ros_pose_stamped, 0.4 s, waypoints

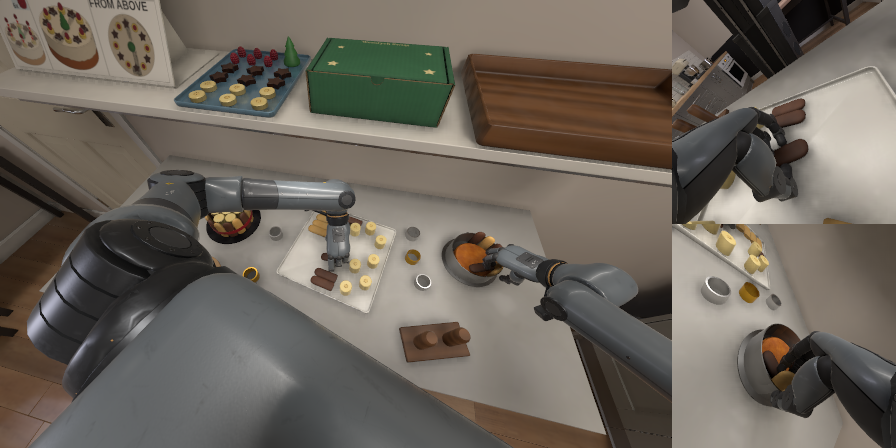R 546 -233 67, 21 -11 -97, 51 86 1, 27, tips 17 25 123, 26 69 125, 6 68 125, -13 40 66. L 377 196 3, 0 0 -100, 81 58 0, 14, tips 17 -25 107, 26 -67 109, 6 -44 75, -13 -40 66. Base. Head 30 56. Camera 112 35 659, 48 28 -83, 50 -87 0
right_pose: {position: {x: 0.5458, y: -0.2327, z: 0.0671}, orientation: {x: 0.266, y: 0.957, z: -0.026, w: 0.116}}
right_gripper: {position: 0.0266}
right_thumb: {thumb_x: 0.0166, thumb_y: 0.0254, thumb_z: 0.1232}
right_index: {index_x: 0.0255, index_y: 0.0688, index_z: 0.1247}
right_middle: {middle_x: 0.0056, middle_y: 0.0683, middle_z: 0.1246}
right_ring: {ring_x: -0.0131, ring_y: 0.0402, ring_z: 0.0663}
left_pose: {position: {x: 0.3773, y: 0.1957, z: 0.0028}, orientation: {x: 0.456, y: 0.890, z: -0.002, w: 0.001}}
left_gripper: {position: 0.0140}
left_thumb: {thumb_x: 0.0174, thumb_y: -0.0246, thumb_z: 0.1075}
left_index: {index_x: 0.0258, index_y: -0.0666, index_z: 0.1087}
left_middle: {middle_x: 0.0056, middle_y: -0.0436, middle_z: 0.0747}
left_ring: {ring_x: -0.0131, ring_y: -0.0405, ring_z: 0.0663}
base: {forward: 0.0000, left: 0.0000, turn_left: 0.000}
head: {pan: 0.525, tilt: 0.976}

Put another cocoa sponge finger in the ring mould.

right_pose: {position: {x: 0.5479, y: -0.2219, z: 0.1014}, orientation: {x: 0.268, y: 0.954, z: -0.012, w: 0.133}}
right_gripper: {position: 0.0270}
right_thumb: {thumb_x: 0.0167, thumb_y: 0.0251, thumb_z: 0.1233}
right_index: {index_x: 0.0258, index_y: 0.0689, index_z: 0.1247}
right_middle: {middle_x: 0.0056, middle_y: 0.0684, middle_z: 0.1246}
right_ring: {ring_x: -0.0132, ring_y: 0.0402, ring_z: 0.0664}
left_pose: {position: {x: 0.3772, y: 0.1958, z: 0.0020}, orientation: {x: 0.456, y: 0.890, z: -0.002, w: 0.001}}
left_gripper: {position: 0.0137}
left_thumb: {thumb_x: 0.0173, thumb_y: -0.0243, thumb_z: 0.1075}
left_index: {index_x: 0.0257, index_y: -0.0653, index_z: 0.1092}
left_middle: {middle_x: 0.0056, middle_y: -0.0436, middle_z: 0.0727}
left_ring: {ring_x: -0.0132, ring_y: -0.0406, ring_z: 0.0657}
base: {forward: 0.0001, left: 0.0000, turn_left: 0.000}
